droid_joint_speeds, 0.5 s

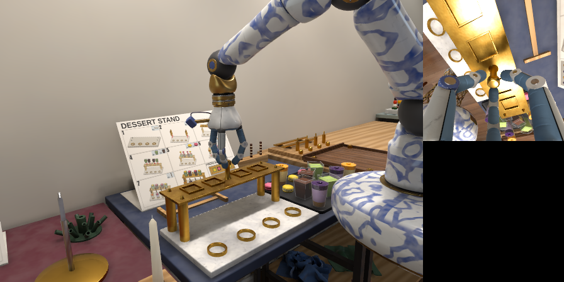R joints -80 40 -60 101 37 62 60, 423 275 175, 0 -2 -100, 61 -79 1, 28, tips 0 -22 147, 19 11 147, -19 11 147. Torso joints 524. Base. Camera -152 753 399, 78 -58 -22, -61 -79 -4

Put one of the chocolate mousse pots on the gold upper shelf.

[-0.04, -0.10, -0.08, -0.03, -0.10, 0.10, 0.06, 0.62, 0.000, -0.024, 0.000, 0.019, 0.012, 0.000, -0.017, 0.010, 0.000, 0.000, 0.000, 0.000, 0.000]
